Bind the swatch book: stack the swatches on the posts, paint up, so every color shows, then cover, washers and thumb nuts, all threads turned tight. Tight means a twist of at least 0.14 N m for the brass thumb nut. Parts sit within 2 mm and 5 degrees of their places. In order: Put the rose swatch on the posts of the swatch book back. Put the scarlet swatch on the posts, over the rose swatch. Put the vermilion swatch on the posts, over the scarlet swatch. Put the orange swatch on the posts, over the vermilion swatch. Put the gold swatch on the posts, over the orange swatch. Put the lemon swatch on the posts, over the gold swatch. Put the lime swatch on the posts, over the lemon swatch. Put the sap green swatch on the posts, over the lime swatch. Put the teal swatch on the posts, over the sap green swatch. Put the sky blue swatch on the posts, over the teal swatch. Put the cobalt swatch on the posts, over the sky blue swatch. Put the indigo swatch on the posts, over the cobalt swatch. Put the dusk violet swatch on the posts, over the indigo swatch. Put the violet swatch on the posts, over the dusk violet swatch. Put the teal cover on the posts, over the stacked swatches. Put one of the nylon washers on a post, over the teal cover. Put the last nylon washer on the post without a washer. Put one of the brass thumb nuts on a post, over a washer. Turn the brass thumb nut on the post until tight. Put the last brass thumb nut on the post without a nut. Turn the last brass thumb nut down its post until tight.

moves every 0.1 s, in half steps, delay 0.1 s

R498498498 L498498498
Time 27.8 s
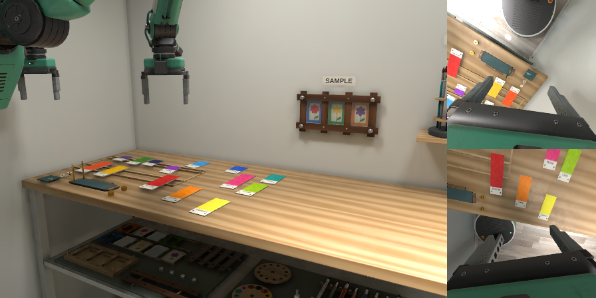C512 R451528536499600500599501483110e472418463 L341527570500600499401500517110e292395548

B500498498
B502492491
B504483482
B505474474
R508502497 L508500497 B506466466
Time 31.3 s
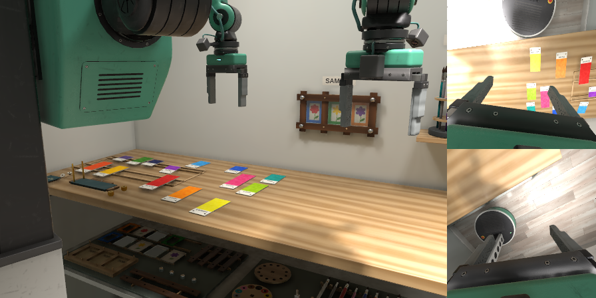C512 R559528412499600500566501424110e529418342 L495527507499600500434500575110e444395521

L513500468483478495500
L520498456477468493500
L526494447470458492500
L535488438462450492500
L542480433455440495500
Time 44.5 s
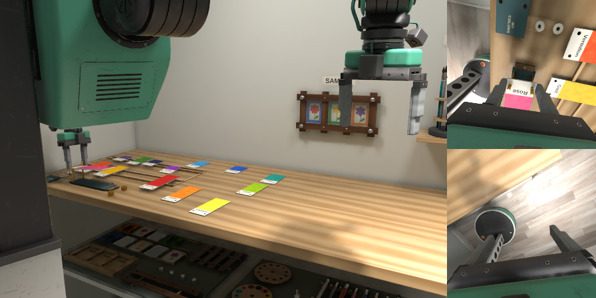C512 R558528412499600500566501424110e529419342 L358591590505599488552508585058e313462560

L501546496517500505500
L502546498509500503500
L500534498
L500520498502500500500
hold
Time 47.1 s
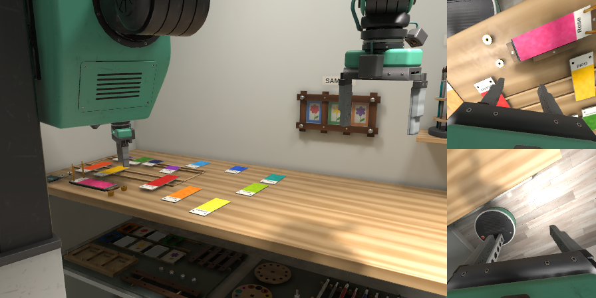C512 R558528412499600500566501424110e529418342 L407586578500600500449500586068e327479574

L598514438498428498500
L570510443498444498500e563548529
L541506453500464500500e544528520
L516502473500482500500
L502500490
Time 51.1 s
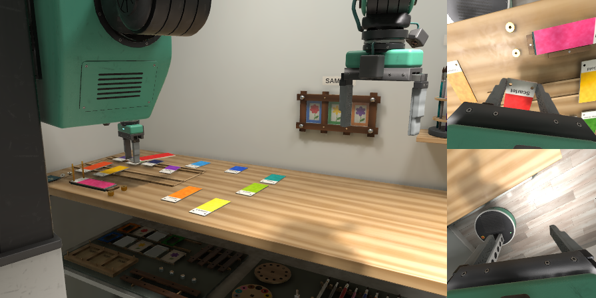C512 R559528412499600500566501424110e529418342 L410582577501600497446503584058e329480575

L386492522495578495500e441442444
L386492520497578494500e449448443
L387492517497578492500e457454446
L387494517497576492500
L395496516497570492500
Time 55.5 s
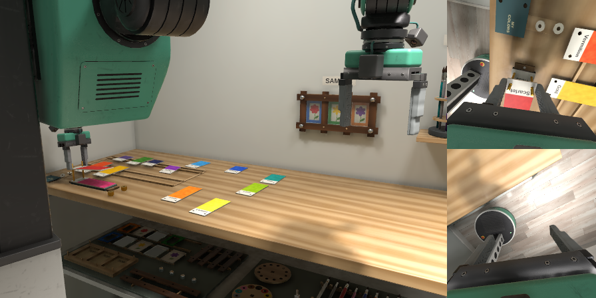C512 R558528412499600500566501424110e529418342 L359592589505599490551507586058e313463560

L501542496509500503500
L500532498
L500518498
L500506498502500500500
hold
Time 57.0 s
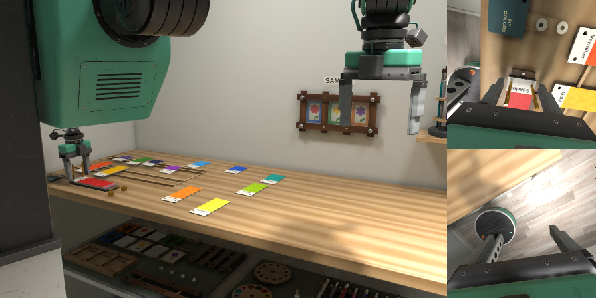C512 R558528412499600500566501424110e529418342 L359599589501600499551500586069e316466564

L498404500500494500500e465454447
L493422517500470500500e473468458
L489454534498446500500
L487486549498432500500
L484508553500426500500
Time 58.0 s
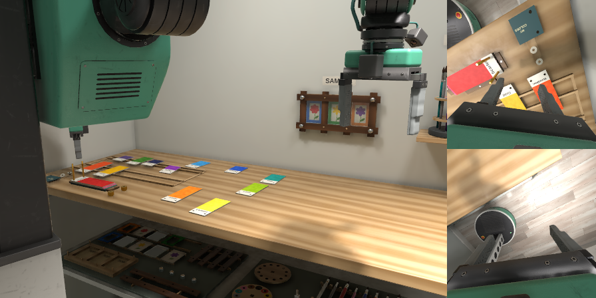C512 R558528412499600500566501424110e529418342 L353585609501600499456501590069e312462559

L485514547500428500500
L486512543500436500500
L487510534500446500500
L493504517500470500500
L499498504502490500500
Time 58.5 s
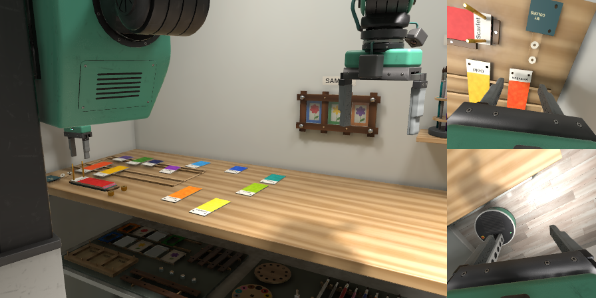C512 R558528412499600500566501424110e529418342 L350589621500600499414501550069e316467564

hold
L499498496
L499502496
L501520496
L503540493
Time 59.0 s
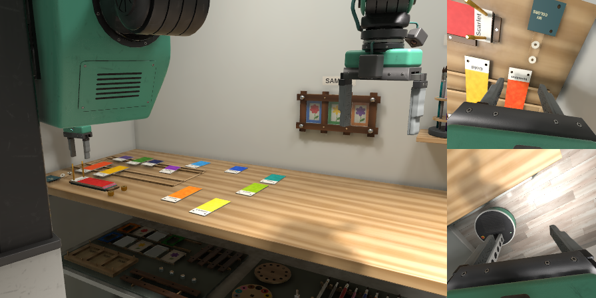C512 R558528412499600500566501424110e529418342 L350590621500600500413500549069e317468565

L503552491
L501554492
L501540494
L499524496
hold
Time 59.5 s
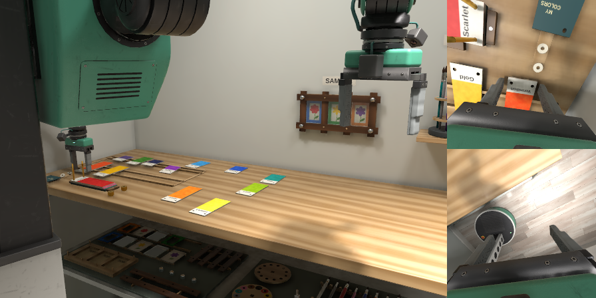C512 R558528412499600500566501424110e529418342 L351602619500600500413500549069e321474569

L500500498
hold
hold
L500498498500500500482
hold
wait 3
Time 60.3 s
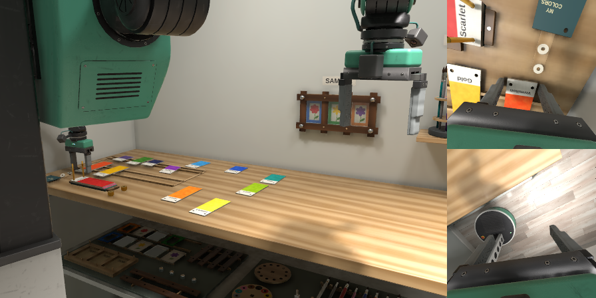C512 R558528412499600500566501424110e529418342 L351603619500600500413500549069e322474570

hold
hold
hold
L500484498
L500462498500500500490
L501432494500504500500e469472470
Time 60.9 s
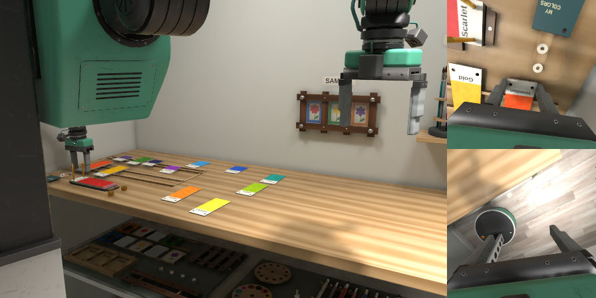C512 R558528412499600500566501424110e529418342 L351601619500600500413500549058e322474570

L502408488500512500500
L507408477498530498500
L510430462496554499500
L515456455495570497500
L517480451493574497500
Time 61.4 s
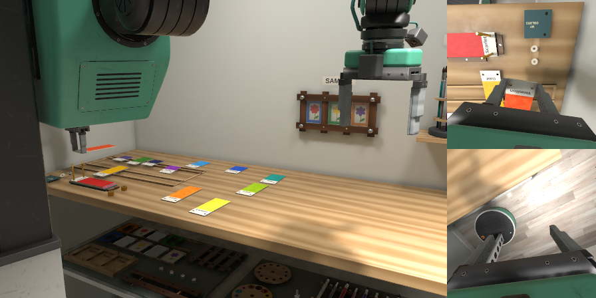C512 R558528412499600500566501424110e529418342 L353581614501600498432502573058e312464560

L517494451493574497500
L517498451495574495500
L516498449497574492500e490496485
L516498449497576492500
L516498449497576492500
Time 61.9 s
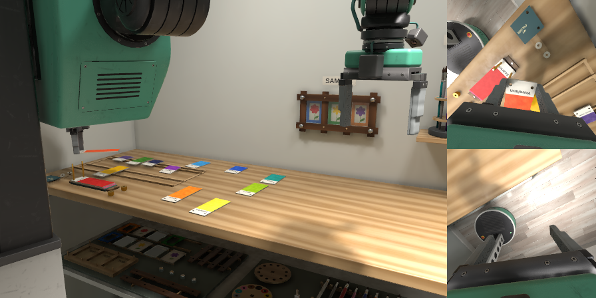C512 R558528412499600500566501424110e529418342 L357580600503600492496508600058e310461555

L515498451496574490500
L515504453496564490500
L514514457499544494500
L510514470499524496500
L504506485500510498500
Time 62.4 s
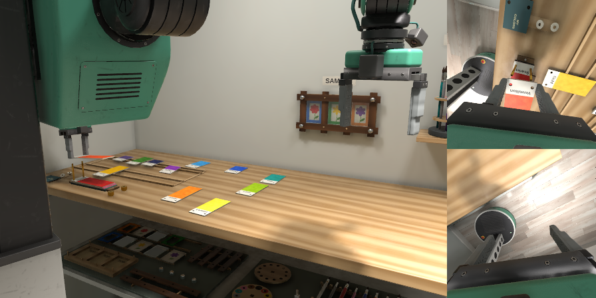C512 R558528412499600500566501424110e529418342 L361581588504599488550509586058e309459554

hold
hold
hold
L496502501500500498500
L494504503497502496500
L492504503497502496500
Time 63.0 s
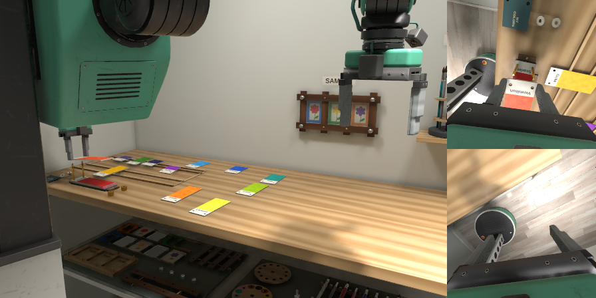C512 R558528412499600500566501424110e529418342 L361582588505599487552509585058e309460555

L490504504
L490504504
L492506503
L494506501
L498506498
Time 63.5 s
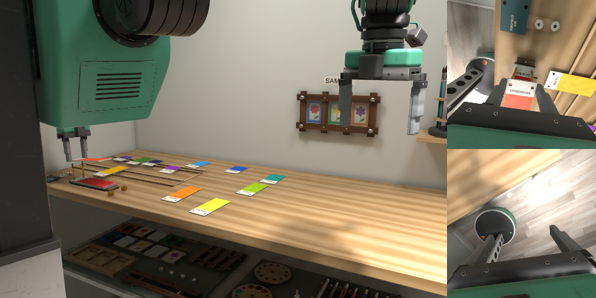C512 R558528412499600500566501424110e529418342 L359584589506599486553509585058e310460555

L500508498
L500508498
L500508498
L500510498
L498510500
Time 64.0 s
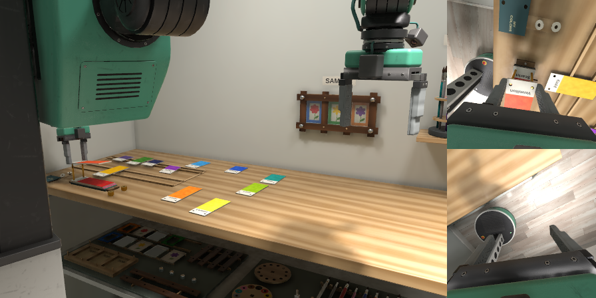C512 R558528412499600500566501424110e529418342 L359586589506599486553509585058e311461557

L498508500
L498508498
L500508498
L500510498
L500510498
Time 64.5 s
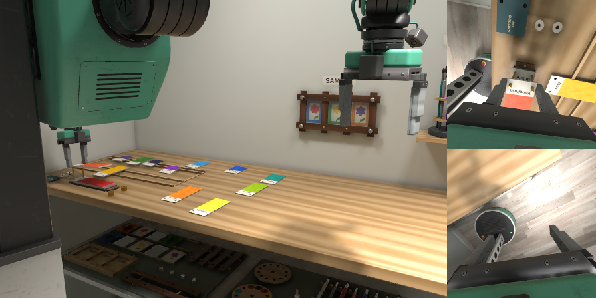C512 R558528412499600500566501424110e529418342 L359589589506599486553509585058e312463558

L498506498
hold
hold
hold
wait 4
L498514498513500504500
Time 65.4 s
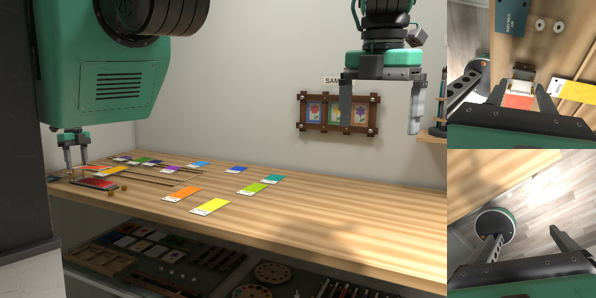C512 R558528412499600500566501424110e529418342 L359591589506599486553509585058e312464559

L500530498522500509500
L501538496517500505500
L502538498509500503500
L500530498504500501500
L500516498
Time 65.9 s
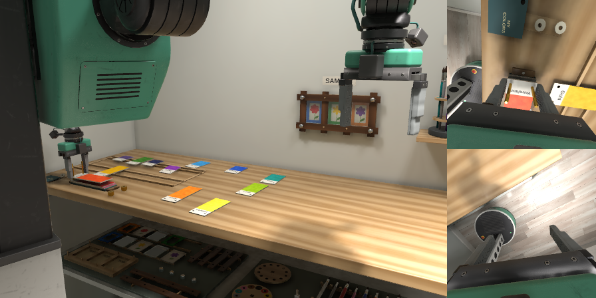C512 R558528412499600500566501424110e529418342 L359600589502600498552501585058e315466563

L500506498502500500500
L499500496
hold
hold
L500500498500500500511
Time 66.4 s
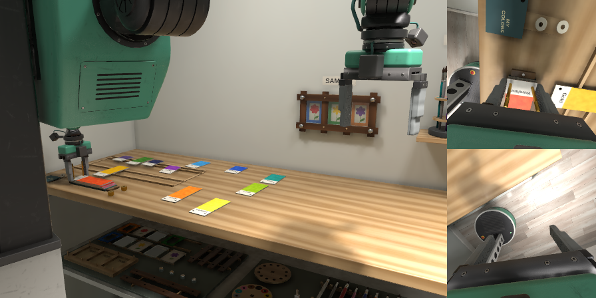C512 R558528412499600500566501424110e529418342 L359601589502600499552500585058e316467564

hold
hold
hold
L498492498
L498470498
L500440498e472472464
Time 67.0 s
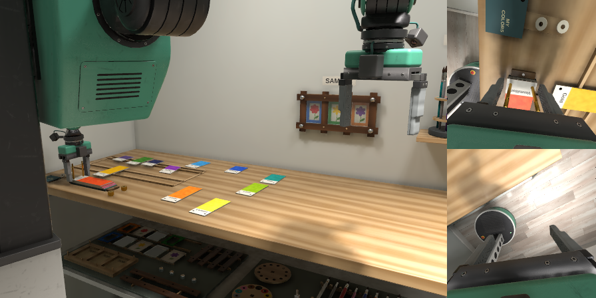C512 R558528412499600500566501424110e529418342 L359601589502600499552500585069e316467564

L508408497500496500500
L523394490500490500500
L561430478500474500500
L604478468498456500500
L626506466498446500500
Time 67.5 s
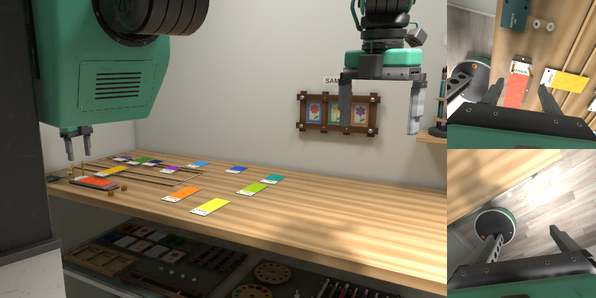C512 R558528412499600500566501424110e529418342 L365581587502600499544500590069e309459554

L626514466498444500500
L626514462500444500500
L623512459500444500500
L622512453500444500500
L619514447500444500500
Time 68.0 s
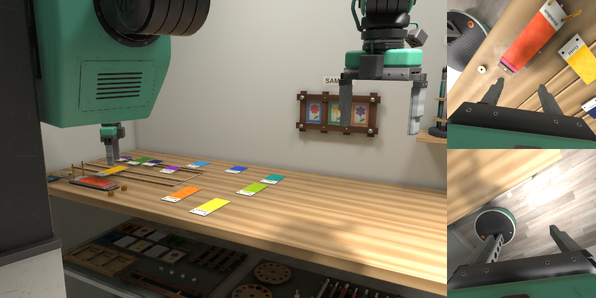C512 R558528412499600500566501424110e529418342 L399584577501600500494501600069e323475571

L616514440500444500500e592570559
L611514432500442500500e601568553
L608512425500442500500e610572544
L600512416500444498500e608572532
L589514409500448498500e606574520
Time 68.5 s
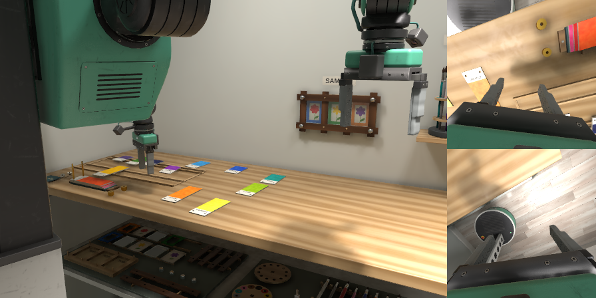C512 R559528412499600500566501424110e529418342 L430588560500600500444499583069e349494585

L579512409498450500500e603572510
L557508426498460500500e581558502
L538506446500474498500
L516502471500486498500
hold
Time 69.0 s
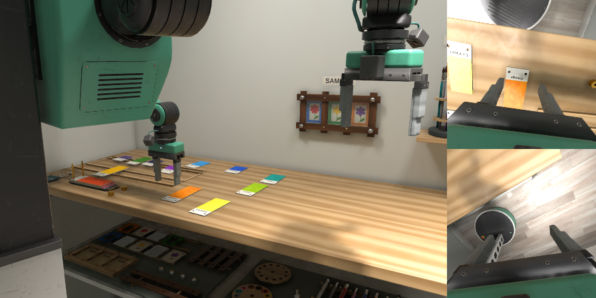C512 R559528412499600500566501424110e529418342 L449591539500600500416500555069e373511587

L498500498
L498500500
hold
hold
hold
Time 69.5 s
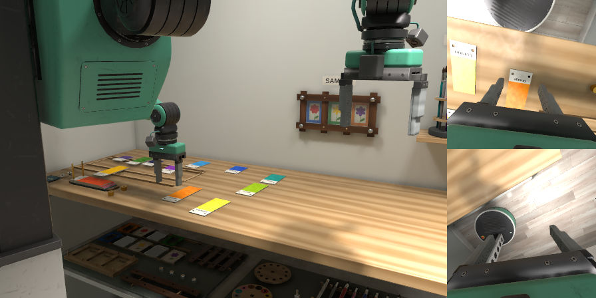C512 R559528412499600500566501424110e529418342 L449591538500600500415500553069e374512587

L498500500
hold
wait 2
L498520500
L498542500
L498554498
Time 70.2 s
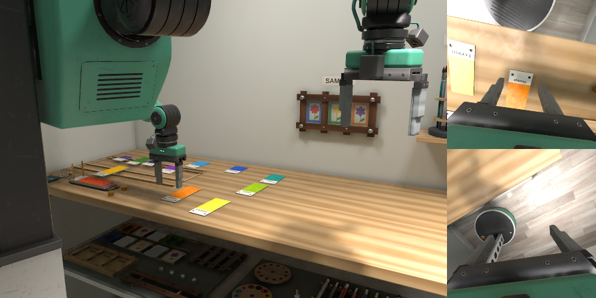C512 R559528412499600500566501424110e529418342 L449594538500600500415500553069e374513587

L500552498
L498540498
L498522500
L498508500
hold
